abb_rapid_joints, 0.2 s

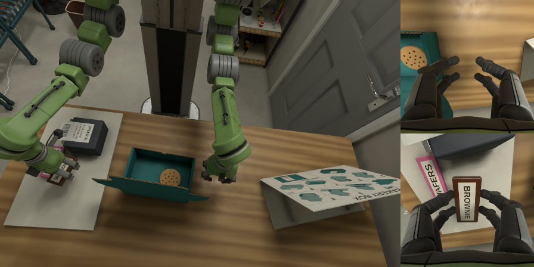R joints 10 11 61 33 48 -132 -40, 582 -288 906, 0 0 -100, 21 98 0, 44, tips 18 -30 146, 18 30 146, -18 30 146, -18 -30 146. L joints 2 1 73 34 48 -138 -46, 560 233 933, 0 7 -100, 8 99 7, 29, tips 18 23 146, 18 -22 146, -18 -23 147, -18 23 146. Torso joints 716. Base. Camera 756 87 1637, -44 10 -89, -5 99 13
T_ROB_R: MoveAbsJ [10.3,10.9,60.7,33.0,48.3,-131.8,-40.2], vmax, fine, tool0;
T_ROB_R: g_MoveTo 44.3;
T_ROB_R: Set_thumb [18.5,-29.9,146.0];
T_ROB_R: Set_index [18.4,30.3,146.2];
T_ROB_R: Set_middle [-18.4,29.7,146.2];
T_ROB_R: Set_ring [-18.4,-30.4,146.2];
T_ROB_L: MoveAbsJ [2.2,1.2,73.2,34.1,48.3,-137.9,-45.5], vmax, fine, tool0;
T_ROB_L: g_MoveTo 29.1;
T_ROB_L: Set_thumb [18.4,22.7,146.3];
T_ROB_L: Set_index [18.4,-22.5,146.2];
T_ROB_L: Set_middle [-18.4,-22.8,146.6];
T_ROB_L: Set_ring [-18.4,23.3,146.0];
Set_torso [715.7];
Set_base [0.0,0.0,0.0];

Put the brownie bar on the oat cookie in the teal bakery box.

T_ROB_R: MoveAbsJ [9.5,8.3,67.6,31.5,51.8,-137.0,-35.8], vmax, fine, tool0;
T_ROB_R: g_MoveTo 29.4;
T_ROB_R: Set_thumb [18.5,-25.5,145.0];
T_ROB_R: Set_index [18.4,23.1,144.9];
T_ROB_R: Set_middle [-18.4,23.4,145.0];
T_ROB_R: Set_ring [-18.4,-23.0,144.9];
T_ROB_L: MoveAbsJ [2.2,1.0,73.3,34.2,48.3,-138.0,-45.5], vmax, fine, tool0;
T_ROB_L: Set_thumb [18.4,21.9,146.2];
T_ROB_L: Set_index [18.4,-22.3,146.1];
T_ROB_L: Set_middle [-18.4,-22.8,146.5];
T_ROB_L: Set_ring [-18.4,23.4,146.0];
Set_base [-0.1,0.0,0.0];
